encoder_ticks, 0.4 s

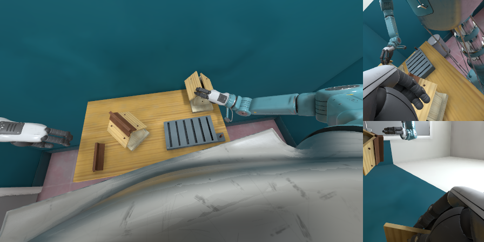R joints 39 57 -89 82 -137 -56 161, 449 -215 147, 78 49 -40, -2 65 76, 3, tips 15 38 124, 20 56 126, 4 57 125. L joints 35 81 -42 110 116 -73 -78, 327 338 239, 0 0 -100, 10 99 0, 38, tips 15 -20 124, 21 -73 125, 4 -73 125. Torso joints 416. Base. Camera 95 -18 651, 42 -13 -90, -29 -96 0
2494,2700,1034,2985,490,1415,3877,3,15,38,124,20,56,126,4,57,125,2445,2971,1569,3297,3367,1221,1159,38,15,-20,124,21,-73,125,4,-73,125,416,0,0,2048

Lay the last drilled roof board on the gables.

2494,2696,1030,2967,486,1403,3889,0,16,53,119,20,43,122,4,52,123,2445,2971,1569,3298,3367,1222,1159,38,15,-20,124,21,-74,126,4,-73,125,416,0,0,2048
